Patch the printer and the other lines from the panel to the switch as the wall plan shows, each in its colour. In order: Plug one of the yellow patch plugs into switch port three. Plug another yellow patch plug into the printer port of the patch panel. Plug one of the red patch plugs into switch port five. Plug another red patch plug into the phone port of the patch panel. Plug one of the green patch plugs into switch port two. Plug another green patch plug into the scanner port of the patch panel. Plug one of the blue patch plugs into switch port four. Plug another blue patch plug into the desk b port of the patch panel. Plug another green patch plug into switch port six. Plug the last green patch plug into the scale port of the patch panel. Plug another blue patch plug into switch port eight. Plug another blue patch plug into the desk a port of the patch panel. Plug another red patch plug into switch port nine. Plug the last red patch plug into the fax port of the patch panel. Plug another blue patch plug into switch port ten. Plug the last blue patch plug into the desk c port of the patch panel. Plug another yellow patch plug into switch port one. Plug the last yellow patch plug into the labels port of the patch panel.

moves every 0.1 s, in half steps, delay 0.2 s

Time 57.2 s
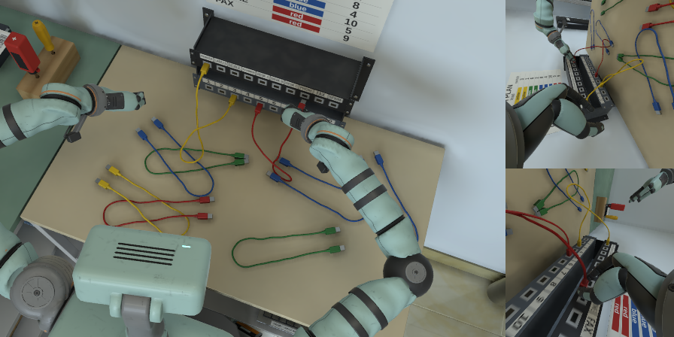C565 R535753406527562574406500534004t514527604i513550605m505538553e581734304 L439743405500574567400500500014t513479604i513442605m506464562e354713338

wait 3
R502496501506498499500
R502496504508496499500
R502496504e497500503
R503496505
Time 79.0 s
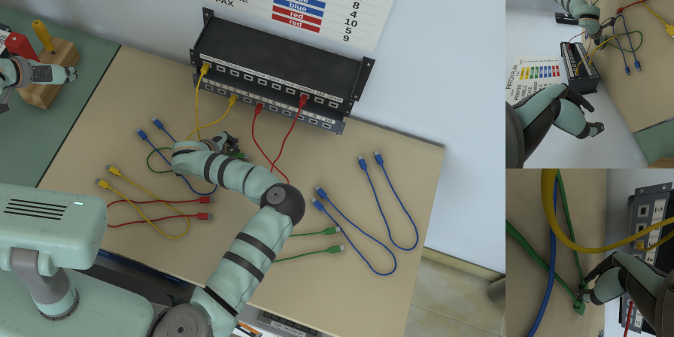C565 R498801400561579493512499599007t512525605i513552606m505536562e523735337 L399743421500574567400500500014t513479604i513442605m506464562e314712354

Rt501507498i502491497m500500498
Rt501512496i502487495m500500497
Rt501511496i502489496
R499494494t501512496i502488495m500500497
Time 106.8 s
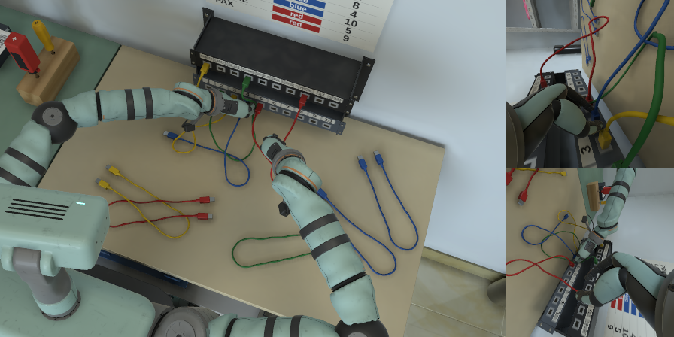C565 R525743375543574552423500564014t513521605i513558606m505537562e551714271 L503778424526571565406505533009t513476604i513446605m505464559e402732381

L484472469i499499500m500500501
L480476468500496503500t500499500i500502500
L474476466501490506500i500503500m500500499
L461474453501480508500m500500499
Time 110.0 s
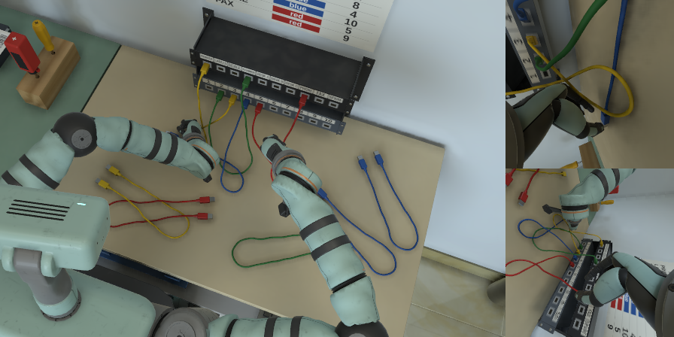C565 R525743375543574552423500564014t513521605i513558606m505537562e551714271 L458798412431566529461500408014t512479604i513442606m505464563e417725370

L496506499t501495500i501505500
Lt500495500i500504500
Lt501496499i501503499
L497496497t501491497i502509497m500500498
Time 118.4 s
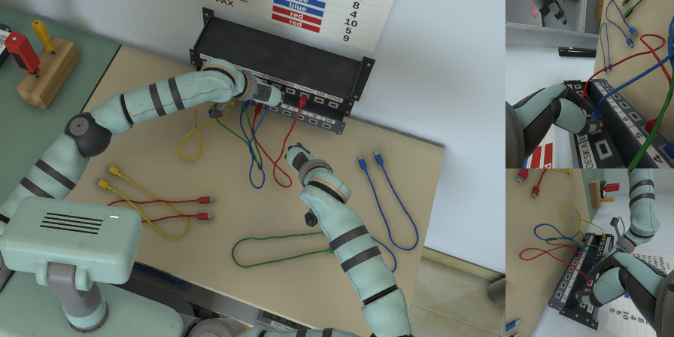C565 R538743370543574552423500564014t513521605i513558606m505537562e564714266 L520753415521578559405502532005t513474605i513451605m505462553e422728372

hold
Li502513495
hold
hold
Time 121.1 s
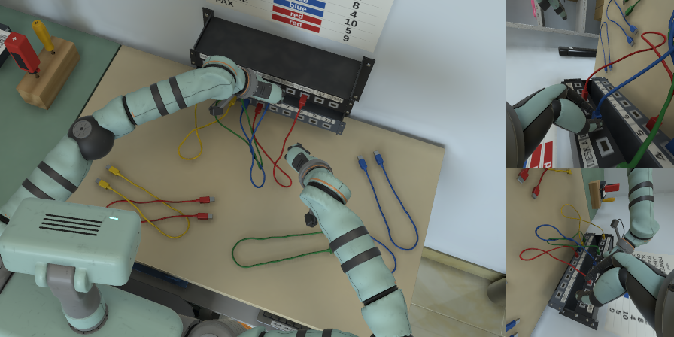C565 R538743370543574552423500564014t513521605i513558606m505537562e564714266 L520752417522578559405502533004t514473605i513452605m505462553e424728371

L498502522
L499500514
L495500512t499479492i504519491
hold
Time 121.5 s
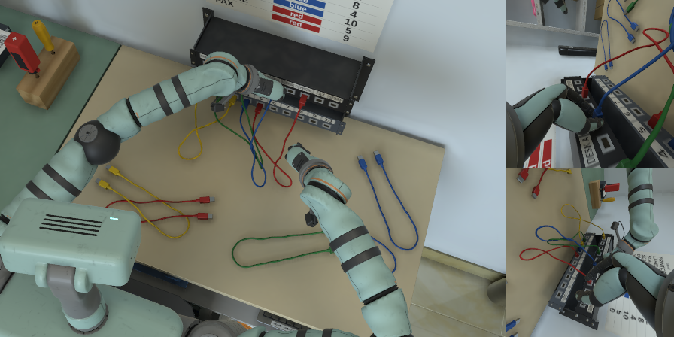C565 R538743370543574552423500564014t513521605i513558606m505537562e564714267 L521752419521578558405502532004t516473605i513452605m505462553e427729368

hold
L496500505t499489497i502510497
L497502500t499500500i500500501
L497500497t500501500i500499500
L495500493t500501500i500499500
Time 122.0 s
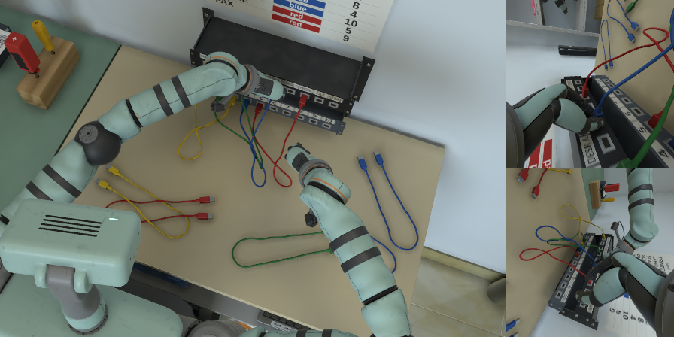C565 R538743370543574552423500564014t513521605i513558606m505537562e564714267 L521752419521578559405502532004t517473605i513452605m505462553e428729368

L493498486t500502500i500499499
L491494482t500502500i499498500
L488482477t498506499i499493499m500501504
L486470470t498504500e481478508
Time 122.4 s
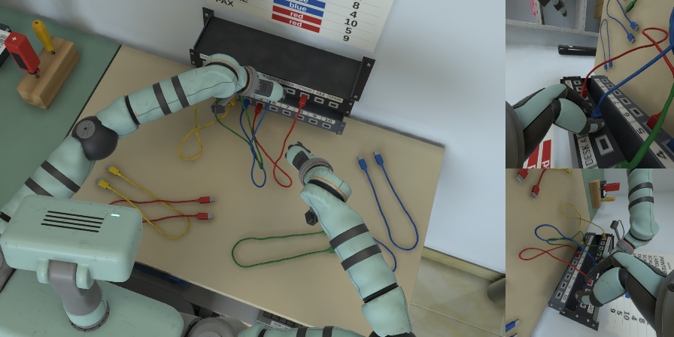C565 R538743371543574552423500564014t513521605i513558606m505537562e564714266 L521753418521578559405502532008t516476605i513450606m505462553e425728370

L485466472t497502500i500495500m500501507e485474506
L486470473e486480504
L487482469503502500500m500499503
L485492459507502498500t499499500m500500502
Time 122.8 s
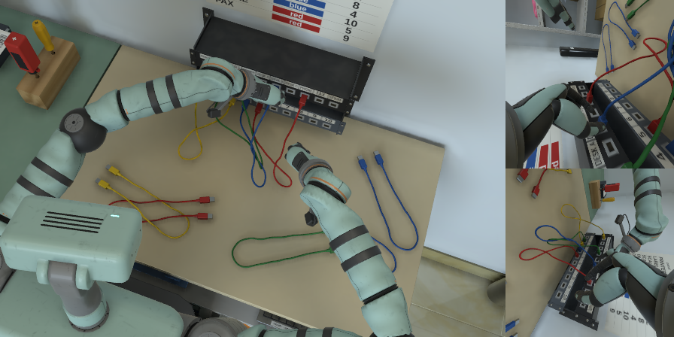C565 R538743370543574552423500564014t513521605i513558606m505537562e564714266 L519748413521578559405502532014t514480605i513443605m505464557e420724372

L476496441511502499500m500500502
L468498422511502499500m500500502
L464498408
L464498403
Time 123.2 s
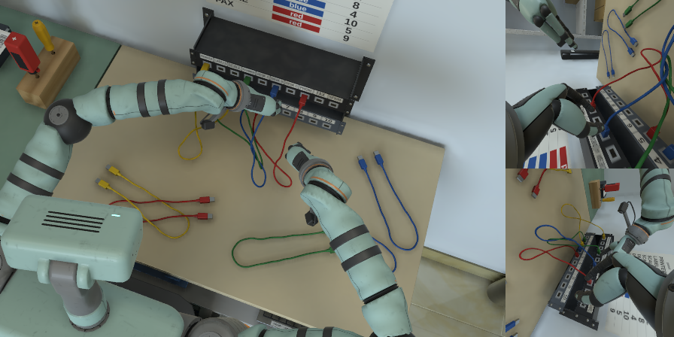C565 R538743371543574552423500564014t513521605i513558606m505537562e564715266 L516746404522574563405501533014t513479605i513442605m505464561e412719375

L467498408
L469498418496500502500e488472493
L476496438495500503500e495474491
L483496460
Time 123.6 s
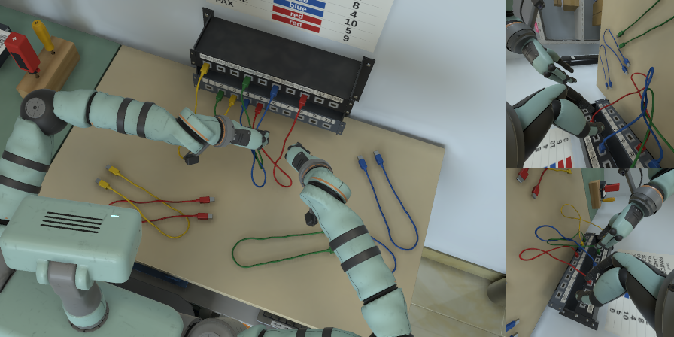C565 R538743370543574552423500564014t513521605i513558606m505537562e564715266 L509746383523572565406501533014t513479605i513442605m505463562e405712375

L491498480
hold
hold
hold
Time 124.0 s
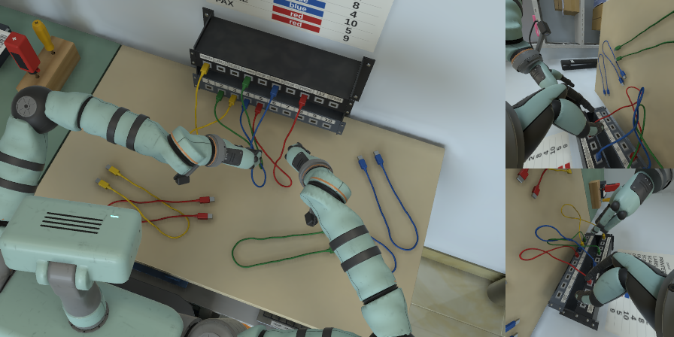C565 R538743370543574552423500564014t513521605i513558606m505537562e564714266 L505746374522574564406500533014t513479605i513442605m505463562e403708374

B500499500
B500491500
B500476500
B500462500
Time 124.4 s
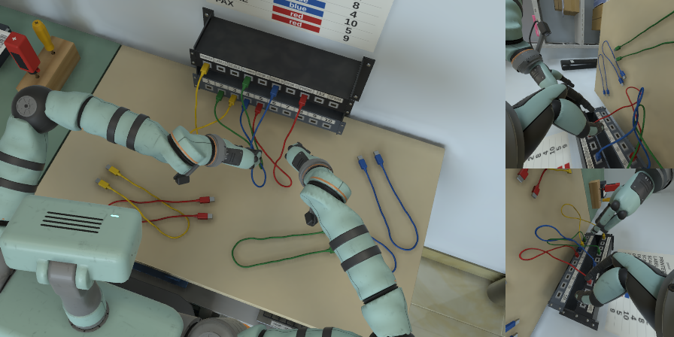C565 R538743370543574552423500564014t513521605i513558606m505537562e564714266 L505746374522574564406500533014t513479605i513442605m505463562e403708374

B500453499
B500450499
L501498496 B501453500
L489496501498500499500 B501463500
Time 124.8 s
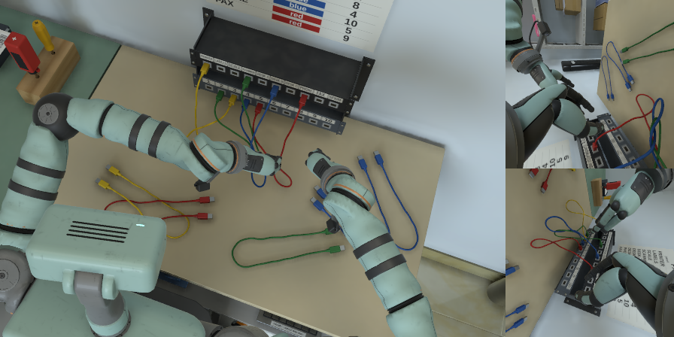C565 R552743366543574552423500564014t513521605i513558606m505537562e579715261 L519746369522574563406500533014t513479605i513442605m505463562e418708369

B500478500
hold
hold
hold
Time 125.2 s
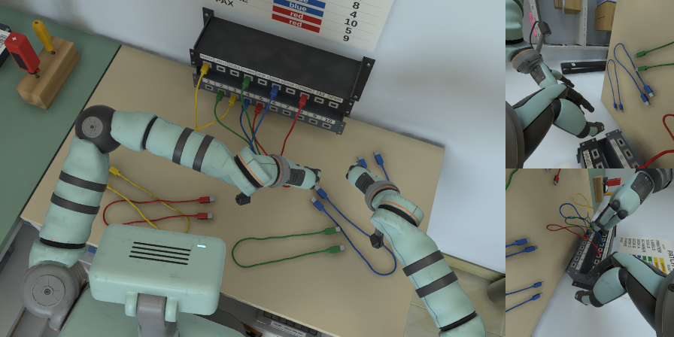C565 R570744360542574552423499564014t513521605i513558606m505537562e594714257 L537747363522574563406499533014t513479605i513442605m505463562e432708364

hold
hold
hold
hold
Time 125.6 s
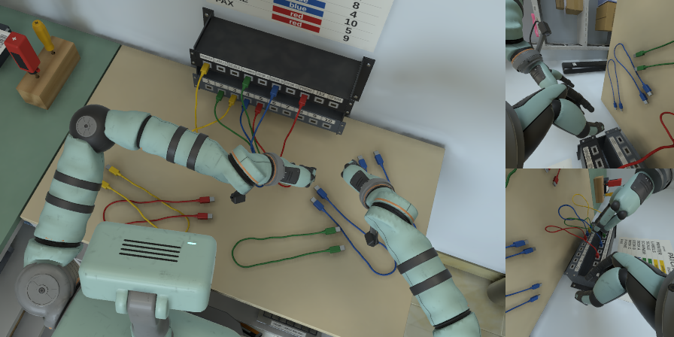C565 R567743361543574552423500564014t513521605i513558606m505537562e594714256 L534746364523574563406500533014t513479605i513442605m505463562e433708364

hold
hold
hold
L499502486500508500500
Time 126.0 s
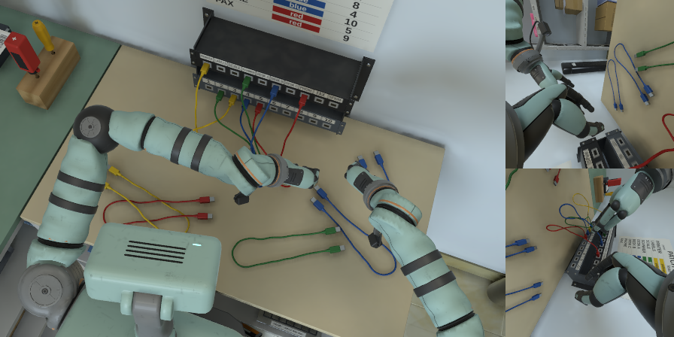C565 R568743360543574552423500564014t513521605i513558606m505537562e594714256 L535746364522574563406500533014t513479605i513442605m505463562e433708364

L499506473503520500500
L501516467504532498500
L508528465503544497500
L521544465503552497500
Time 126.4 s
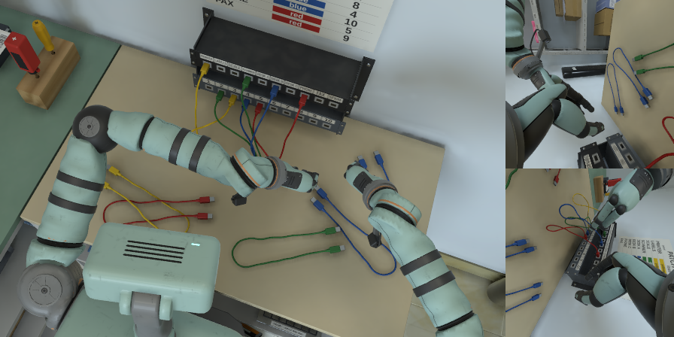C565 R568743360543574552423500564014t513521605i513558606m505537562e594714256 L535747361527574562408500540014t513479605i513442605m505463562e433709365

L530558467504554495500
L537568471504554495500
L539578475504554495500
L536586478504554495500
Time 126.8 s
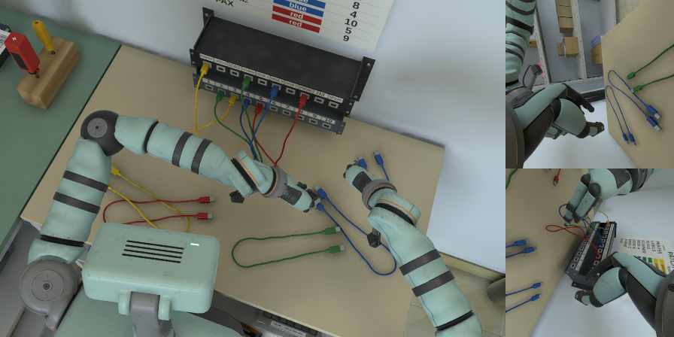C565 R568743360543574552423500564014t513521605i513558606m505537562e594714256 L541757353549571550429500571014t513479605i513442605m505463562e434722368

L532590483502554494500
L525590489502546494500
L516584493502536494500
L509566495501522496500
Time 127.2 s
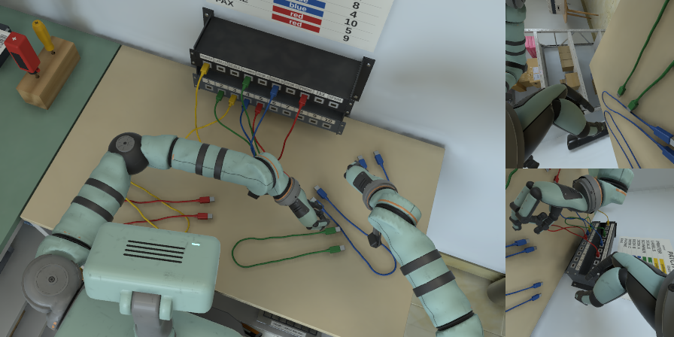C565 R568743360543574552423500564014t513521605i513558606m505537562e594714256 L550777348567569526464500593014t513479605i513442605m505463562e442746368

L504546495501510498500
L497522497503504500500
L497504497
hold
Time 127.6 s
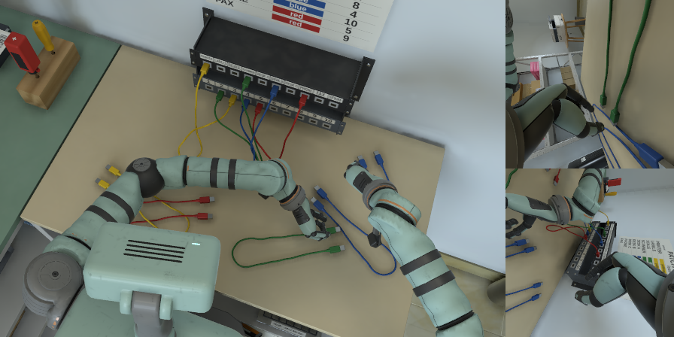C565 R568743360543574552423500564014t513521605i513558606m505537562e594714256 L554791347573567513481501598014t513479605i513442605m505463562e447762363

hold
L504510501
L509522502
L510526500500498500500
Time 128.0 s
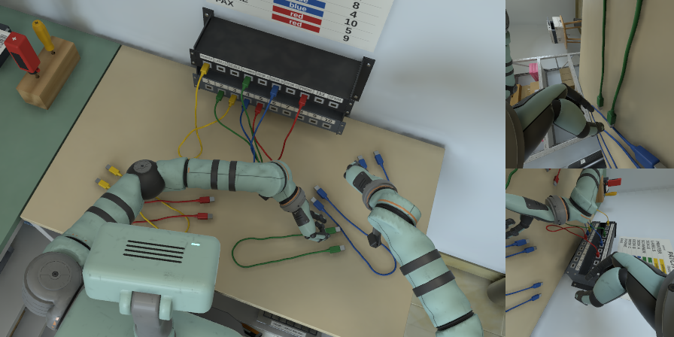C565 R568743360543574552423500564014t513521605i513558606m505537562e594714256 L554793346573567513482500598014t513479605i513442605m505463562e447763362

L510524500t500496500i500503500
L504520501t500494500i500505500
L498514499i500505500
Lt500494500i500506500
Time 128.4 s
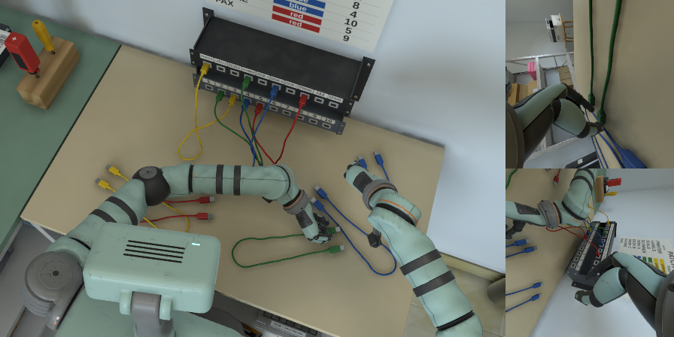C565 R568743360543574552423500564014t513521605i513558606m505537562e594714256 L556799347573567514481500598013t513478605i513443605m505463562e450766359

Lt500495500i501506500
L498498499t500498499i500502499
L497494497t501494498i501506498m500500499
L489478491t501492497i501508497m500500497e491484511
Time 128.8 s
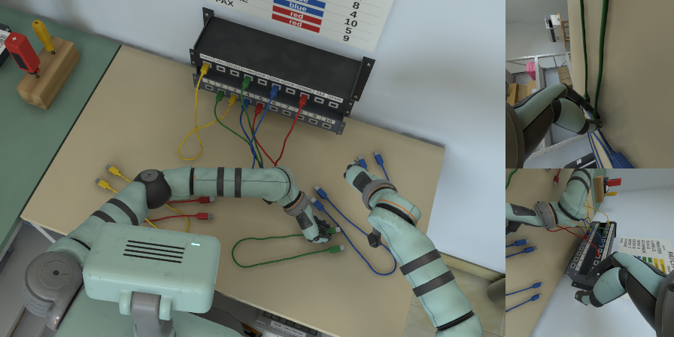C565 R568743360543574552423500564014t513521605i513558606m505537562e594714256 L557801347573567514481500598005t512473605i513448606m505463562e450768359

L480456483500498500500t501494498i501506498e481470523
L462432484500488500500m500500497e462452536
L445416491500476500500m500500497e443428547
L432416514499464502500t501493498i501506498
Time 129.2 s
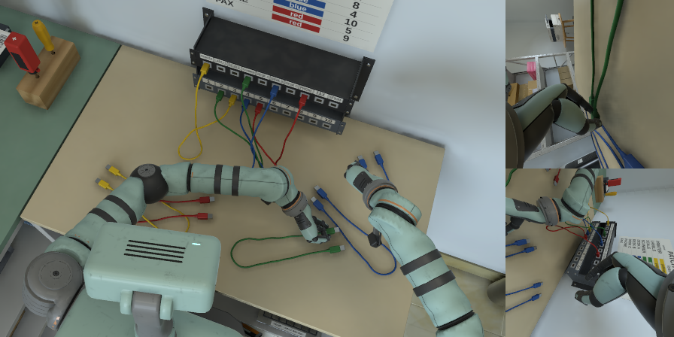C565 R568743360543574552423500564014t513521605i513558606m505537562e594715256 L555799346573567514481500598004t513472604i513449605m505463560e448764362

L424428538497456503500t501491498i501507498m500500497
L425440560497456503500t501490497i501509497
L428452575497456503500t501489497i502510497m500500498
L433464585497456503500t501489496i502511496m500500498
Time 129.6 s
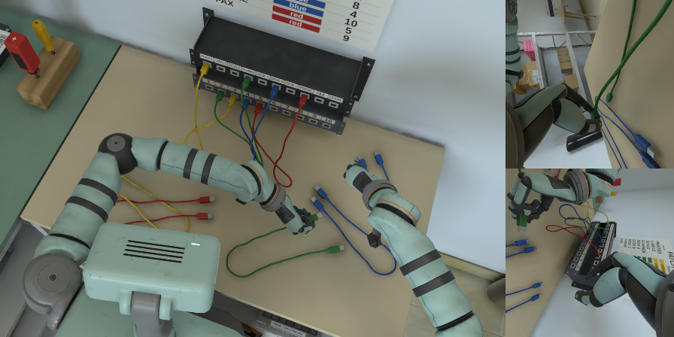C565 R568743360543574552423500564014t513521605i513558606m505537562e594715256 L541780350566568533456500590004t513472604i513449605m506463557e432744371

L439474592497458503500m500500498
L447484599499460502500
L455490605499460502500m500499498
L465500608497460503500
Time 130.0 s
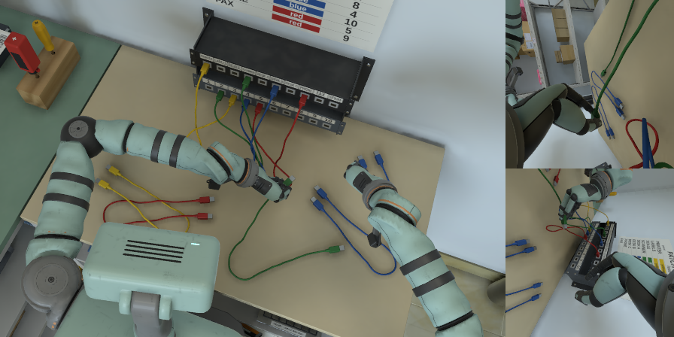C565 R568743360543574552423500564014t513521605i513558606m505537562e594715256 L526773369550570551429500570003t513472604i513449605m506463554e416735374

L475508609499460502500
L490516606499466502500
L501522599499474502500
L504520576502484501500
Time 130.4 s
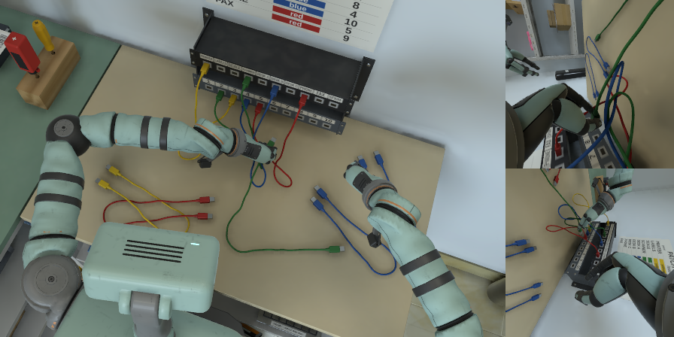C565 R568743360543574552423500564014t513521605i513558606m505537562e594715256 L517773393532572562411500546004t513472604i513449605m506462552e411735374

L505514551503492500500
L502506525
Lt501491497i501509497
Lt501494499i501506499
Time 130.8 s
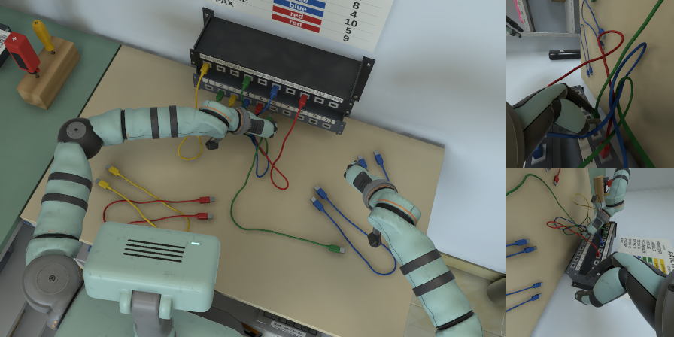C565 R568743360543574552423500564014t513521605i513558606m505537562e594715256 L518778411523572565406500533004t513472604i513449605m506462552e416738374

Lt500496499i500504499m500500501
Li501505499m500501502
Lt501494498
Lt500494499m500501502
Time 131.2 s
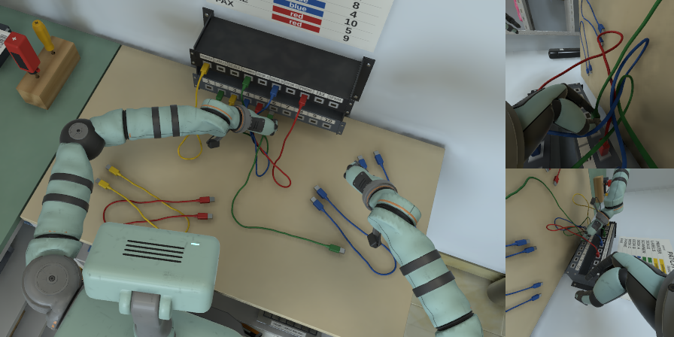C565 R568743360543574552423500564014t513521605i513558606m505537562e594715256 L518778412523572566406500533005t513472604i513449605m506462552e416738374

hold
hold
hold
hold
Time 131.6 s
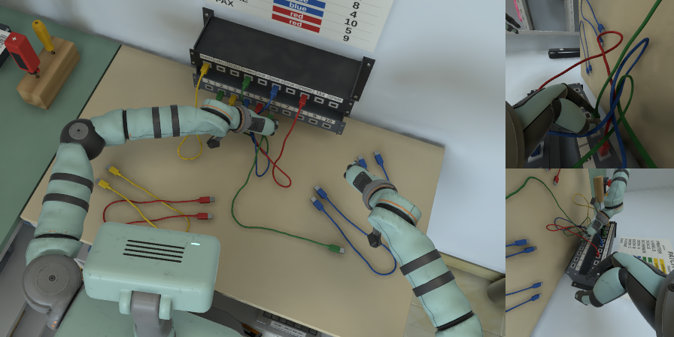C565 R568743360543574552423500564014t513521605i513558606m505537562e594715256 L518778412523572566406500533004t513472604i513448606m506463555e416738374

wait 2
L499498502494502498500
L498496506493504496500
L499496507495502496500
L501496506i501507498
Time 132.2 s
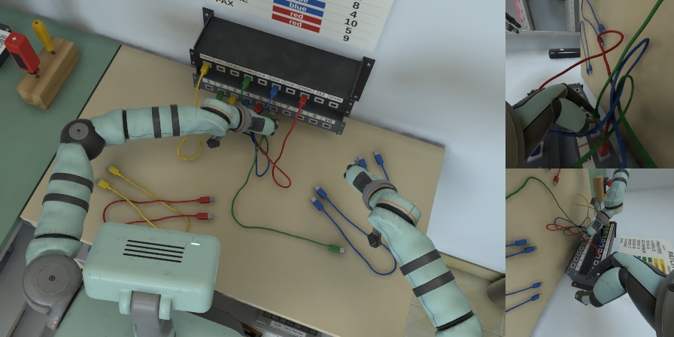C565 R568743360543574552423500564014t513521605i513558606m505537562e594715256 L518778412523572565406500533004t513472605i513448606m506463555e417739374

L501496506
L501496506
L501498506
L501498506
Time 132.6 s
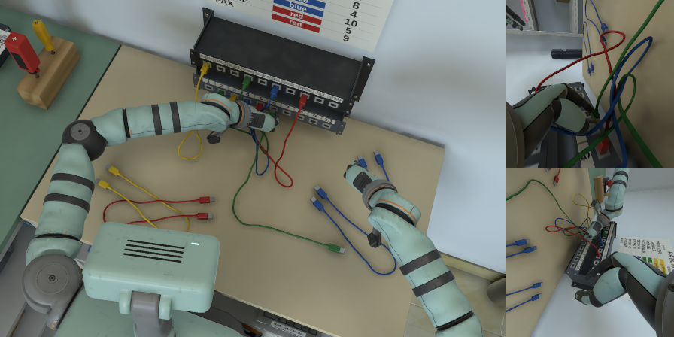C565 R568743360543574552423500564014t513521605i513558606m505537562e594715256 L519778414525574562406503534004t513472605i513448606m506463555e417739374

L499496504
Lt500492498i501508498
Lt500491497i501509497
Lt500490497i501510497m500499499
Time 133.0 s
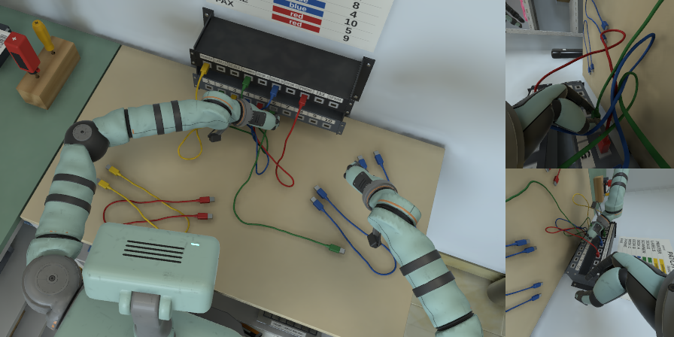C565 R568743360543574552423500564014t513521605i513558606m505537562e594715256 L520778415525574562406503534004t513472605i514449605m506463555e418740374

Lt501487495i502514495
L496498502t501479491i503521491
Lt502474488i505526487
L496498505t502473487i504527486m500500499
Li502527486
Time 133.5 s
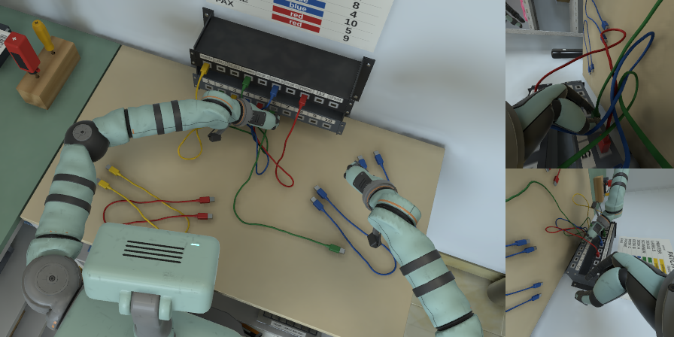C565 R568743360543574552423500564014t513521605i513558606m505537562e594715256 L519778415525574562406503534003t514471604i515449606m506462554e418740374

L498498506
L498498509
L497498513t503475488i505526487
L499498514
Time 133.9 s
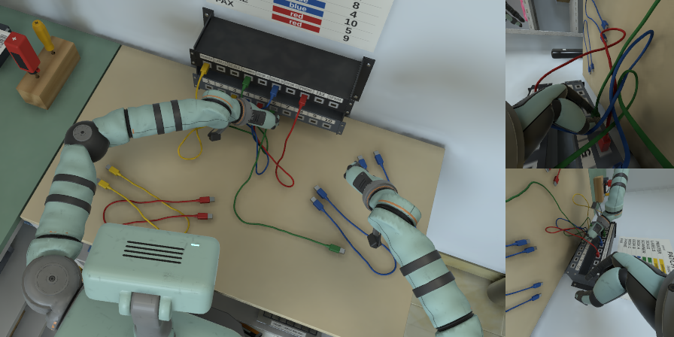C565 R568743360543574552423500564014t513521605i513558606m505537562e594715256 L520778416525574562406503535002t514470604i513449605m506462553e419740374

L499498517t502476489i505526488
L499500520
L501500521
L499500523i505525488
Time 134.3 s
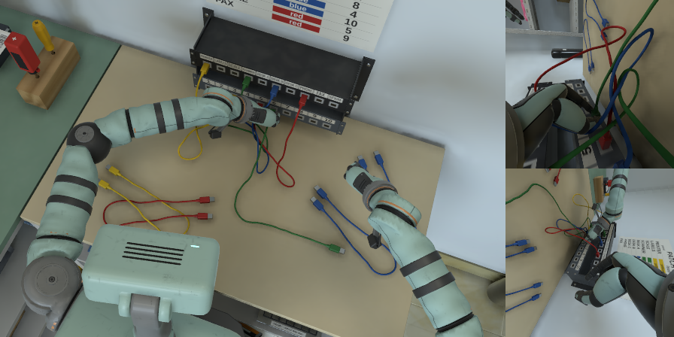C565 R568743360543574552423500564014t513521605i513558606m505537562e594715256 L520778417526574562406503535002t515470604i513449605m506462553e420741374

Lt499477490
hold
Li505526488
hold
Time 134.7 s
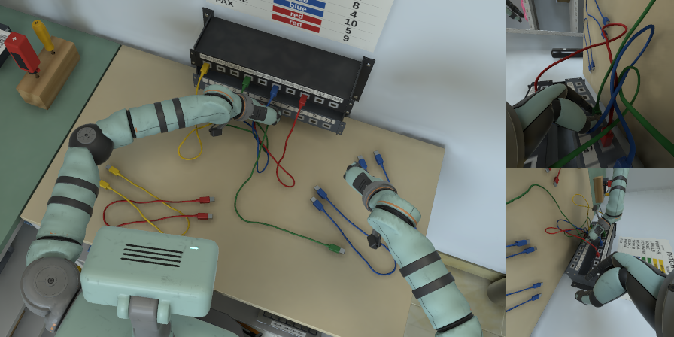C565 R568743360543574552423500564014t513521605i513558606m505537562e594715256 L520777418526574562406503535001t518469604i513449605m506462553e421741373

Lt499477490
L500502510t497484493i503519492m500500502
L501504506t495498499i501505498m500501506
L499502502t494508501i500495500m500501505
L497502497t494509501i500493500m499501507
L496500492t495509500i499493500
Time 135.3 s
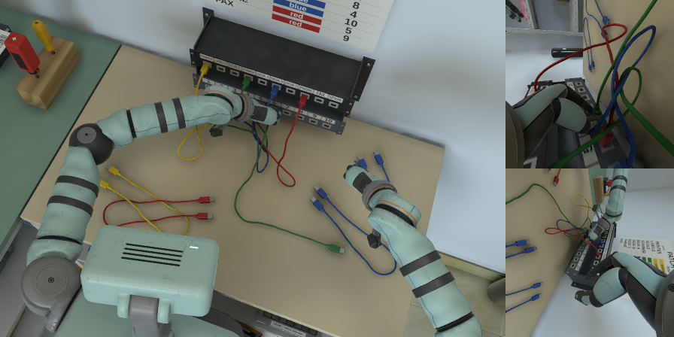C565 R568743360543574552423500564014t513521605i513558606m505537562e594715257 L520778418525574562406503535002t518470604i513449605m506463555e421741374

L493496486501500498500t497504500i500499500e493492499
L488496480510500498500i500502500
L489500475518500494500
L491502477519500492500i500502500
